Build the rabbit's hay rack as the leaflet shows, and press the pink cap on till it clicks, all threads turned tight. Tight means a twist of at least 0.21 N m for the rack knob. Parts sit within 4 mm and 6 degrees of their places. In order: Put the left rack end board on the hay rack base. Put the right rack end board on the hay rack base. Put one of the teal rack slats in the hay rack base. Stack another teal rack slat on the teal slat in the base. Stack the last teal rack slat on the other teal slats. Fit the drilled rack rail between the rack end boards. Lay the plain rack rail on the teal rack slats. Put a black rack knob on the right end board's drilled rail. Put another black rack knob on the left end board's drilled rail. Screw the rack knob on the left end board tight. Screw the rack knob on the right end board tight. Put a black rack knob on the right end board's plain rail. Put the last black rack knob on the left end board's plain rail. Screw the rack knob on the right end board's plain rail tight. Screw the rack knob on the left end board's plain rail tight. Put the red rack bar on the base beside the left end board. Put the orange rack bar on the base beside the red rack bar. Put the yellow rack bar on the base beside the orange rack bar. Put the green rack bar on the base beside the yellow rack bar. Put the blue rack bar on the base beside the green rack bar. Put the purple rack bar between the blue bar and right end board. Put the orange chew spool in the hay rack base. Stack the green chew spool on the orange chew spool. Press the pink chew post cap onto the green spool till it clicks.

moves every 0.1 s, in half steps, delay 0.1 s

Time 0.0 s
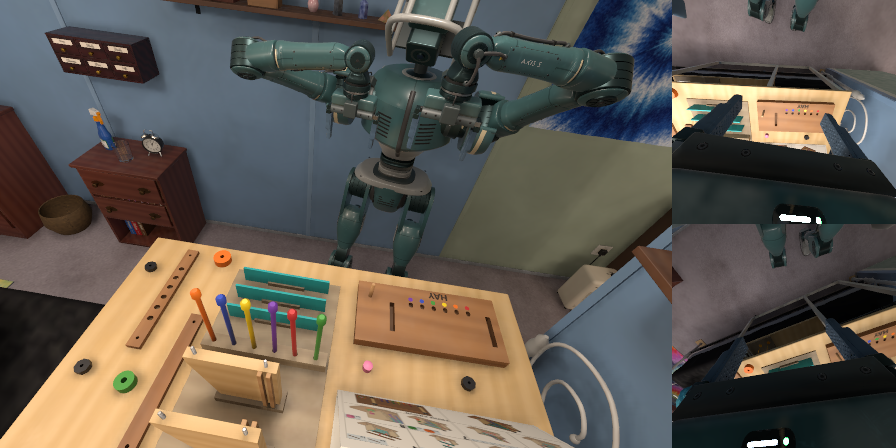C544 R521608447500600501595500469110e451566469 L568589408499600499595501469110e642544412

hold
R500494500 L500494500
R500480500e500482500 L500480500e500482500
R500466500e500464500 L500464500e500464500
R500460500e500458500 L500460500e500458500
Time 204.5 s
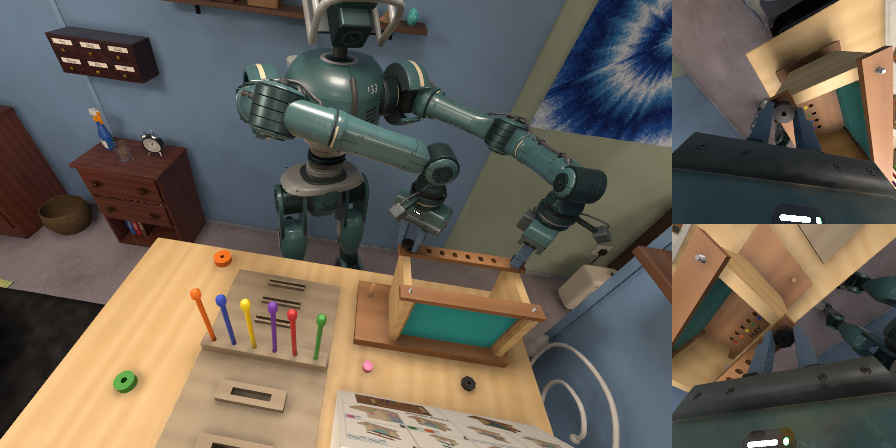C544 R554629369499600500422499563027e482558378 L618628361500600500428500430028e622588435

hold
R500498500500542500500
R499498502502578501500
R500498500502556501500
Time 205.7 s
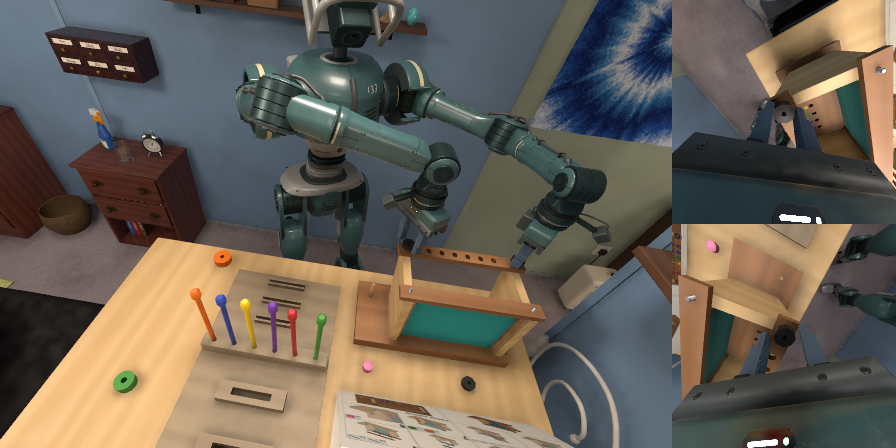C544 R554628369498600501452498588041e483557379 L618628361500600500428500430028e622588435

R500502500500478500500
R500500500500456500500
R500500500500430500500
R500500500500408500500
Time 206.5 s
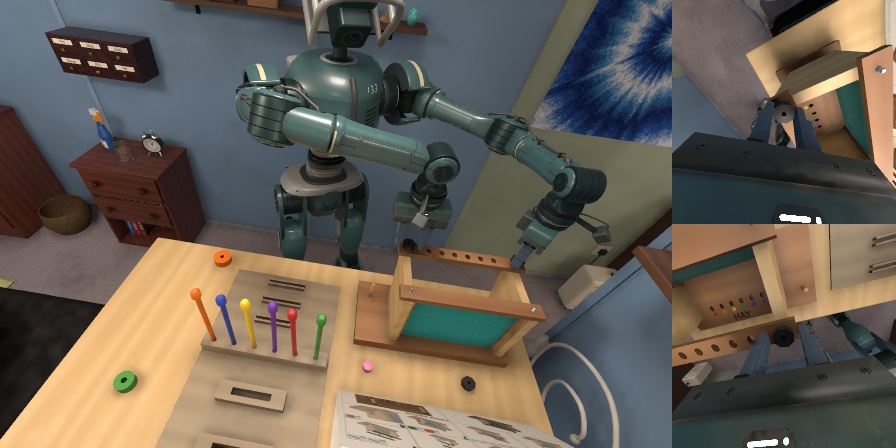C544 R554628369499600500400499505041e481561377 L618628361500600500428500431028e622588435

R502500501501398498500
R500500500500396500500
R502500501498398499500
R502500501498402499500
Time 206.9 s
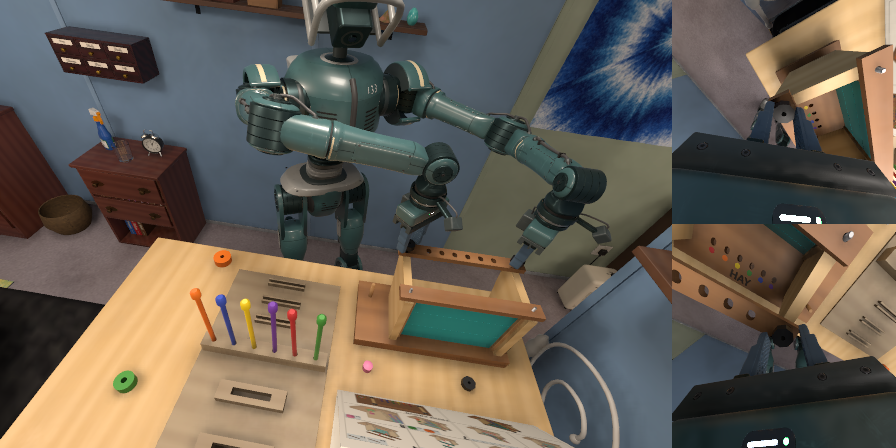C544 R555628369500600500426500433041e480564376 L618628362500600500428500431028e622588435

R500500500500420500500
R500500500500440500500
R502500501500470500500
hold
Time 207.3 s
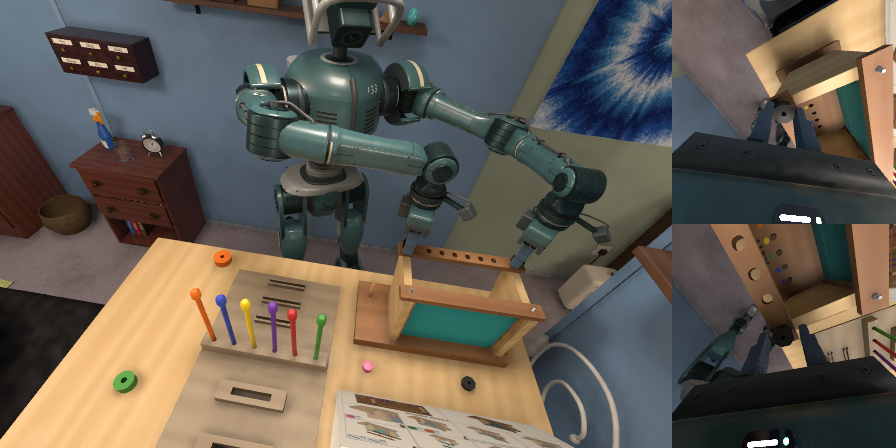C544 R555628369501600500471500404041e480567375 L618628362500600500428500431028e622588435

hold
R500500500500500500500
hold
R500500500500500500460
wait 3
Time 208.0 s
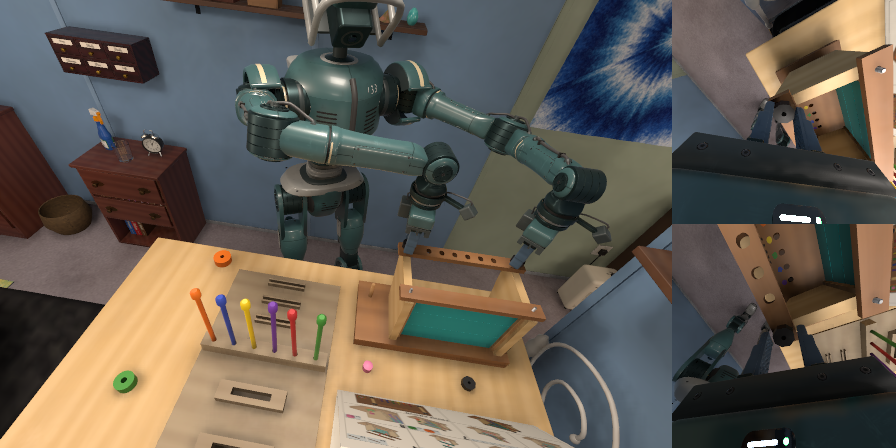C544 R555628369501600500472500404031e480567375 L618628362500600500428500431028e622588435

R500500497
hold
R500500497500506500500
R498500499500534500500
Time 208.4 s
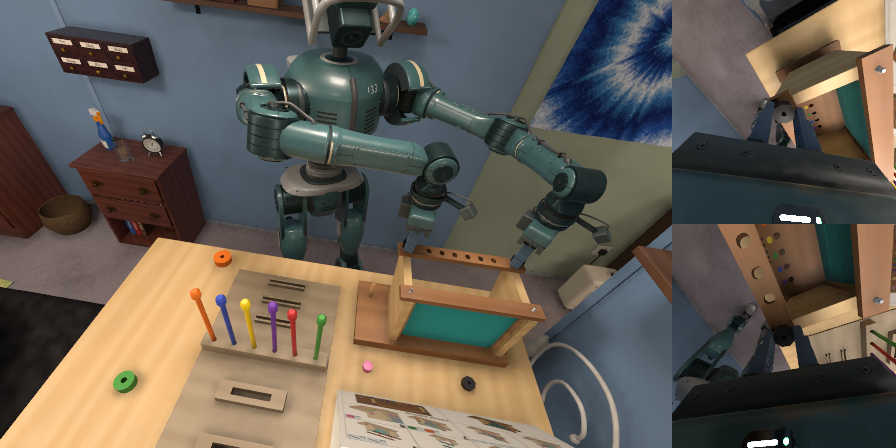C544 R555628369501600500472500404027e480567375 L618628362500600500428500431028e622588435

R498500499500564500500
R498500499500578500500
R498500499500574500500
R498500499500546500500e502488504
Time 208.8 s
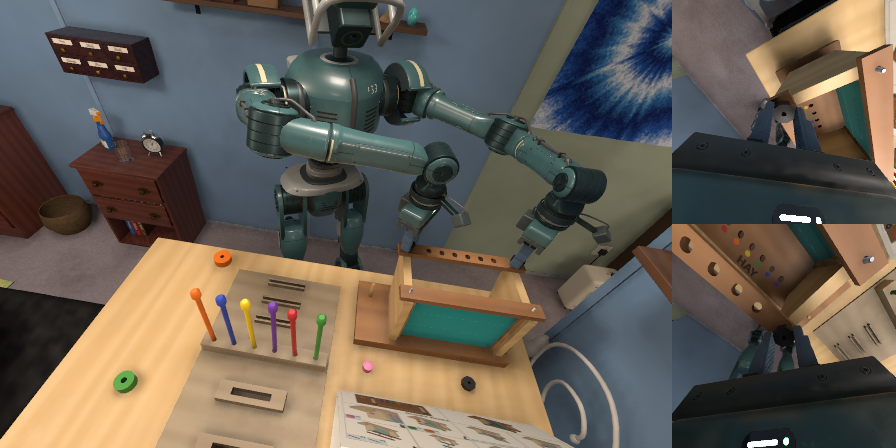C544 R555628369501600500437500423027e480566375 L618628362500600500428500431028e622588435

Le502494501
hold
R500500497500500500500
hold
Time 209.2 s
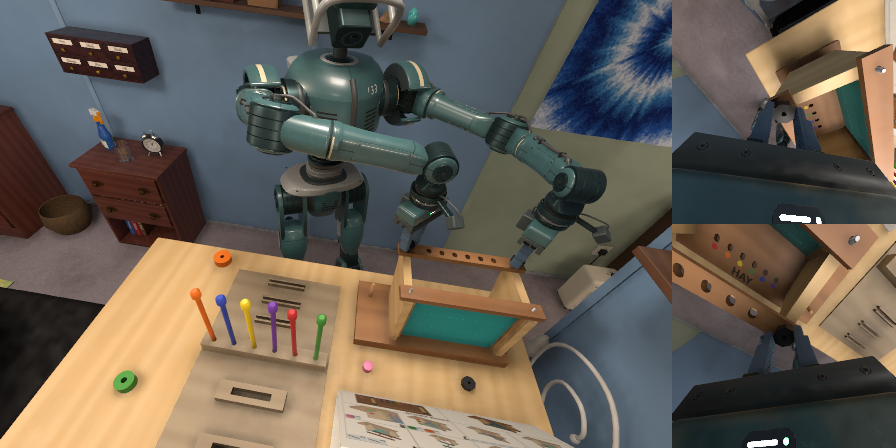C544 R555628369500600500422500437027e480564376 L618628362500600500428500431028e622587435

R498500499500506500500
R498500499500534500500
R498500499502564501500
R498500499502576501500
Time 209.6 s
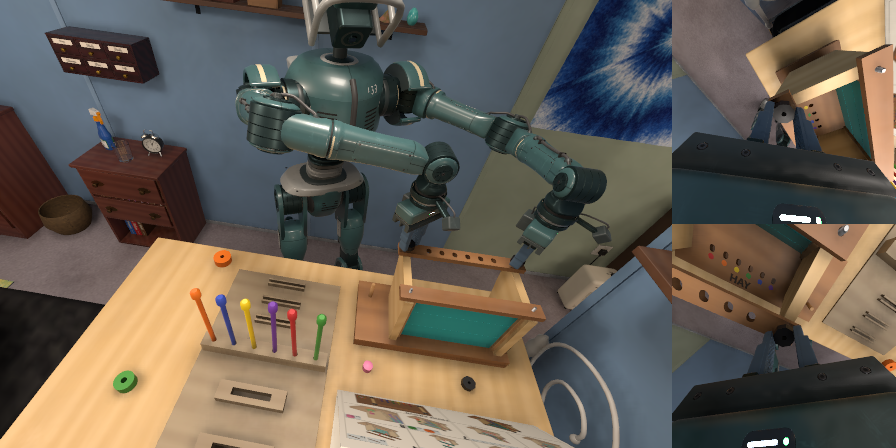C544 R555628369500600500412500452027e480564376 L618628362500600500428500431028e622587435

R497500498500574500500
R498500499500548500500
hold
hold
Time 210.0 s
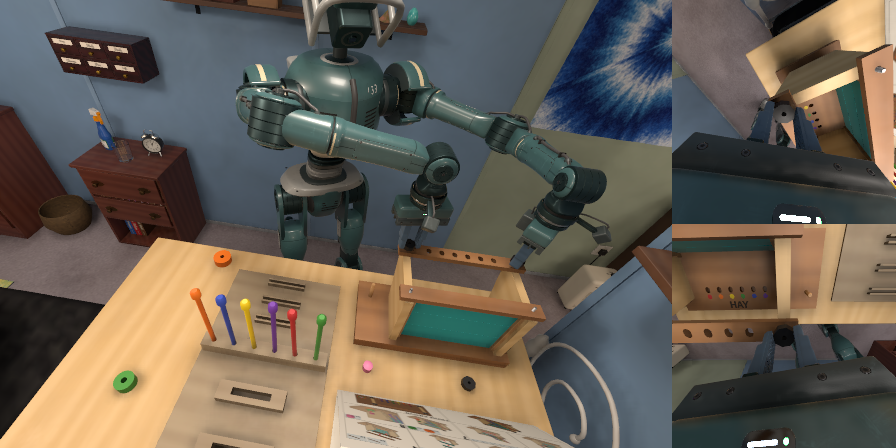C544 R555628369500600500400500492027e481562376 L618628362500600500428500431028e622587435

hold
R498500499500536500500
R497500498500570500500
R497500498500580503500
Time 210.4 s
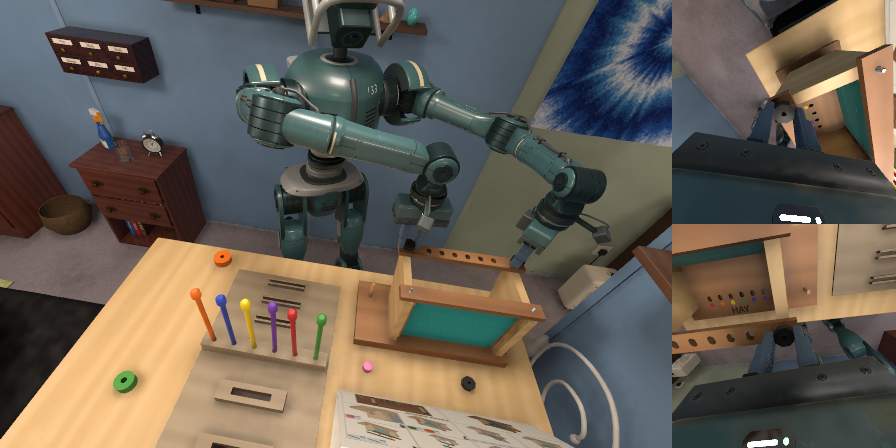C544 R555628369500600500400500503027e481562377 L618628362500600500428500431028e622587435

R497500500500576503500e507482508
R497500500500550500500
hold
hold
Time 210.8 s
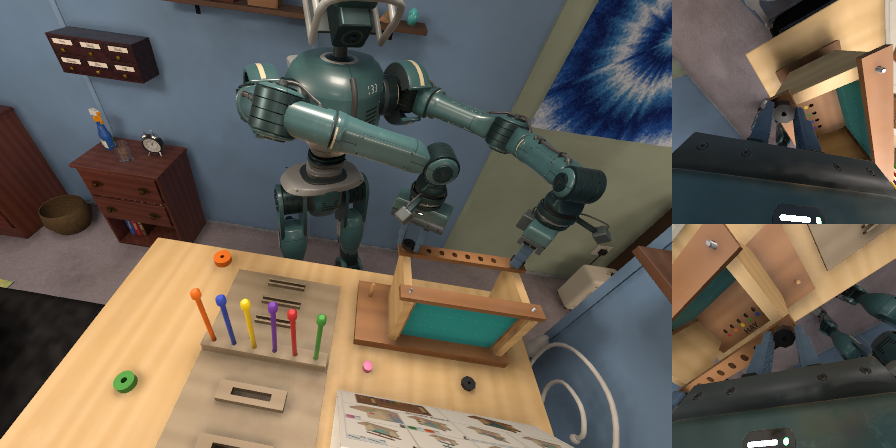C544 R554629369499600500414499551029e482559378 L618628362500600500428500431028e622587435

hold
R499500502500502503510 L500500500500502500511
hold
R502500501500500500500
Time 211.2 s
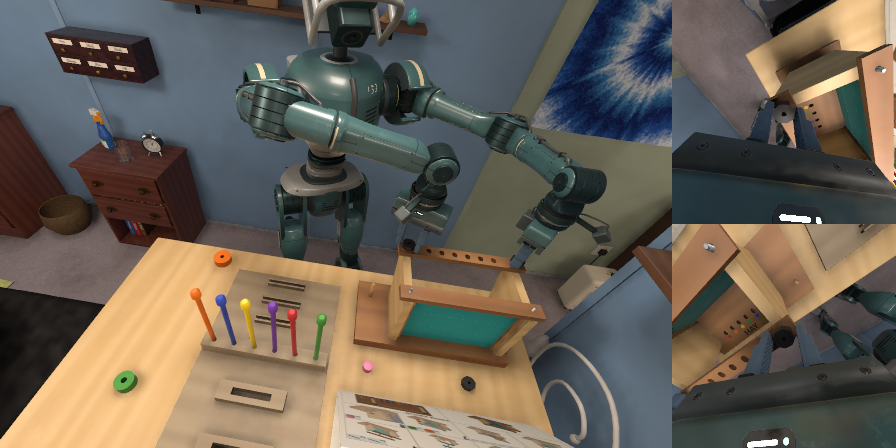C544 R554629369498600500414498552038e482559378 L618628361500600500428500431033e622587435

hold
R500492500 L500492500
R500480500 L500480500
R497466500 L499470502498502499500
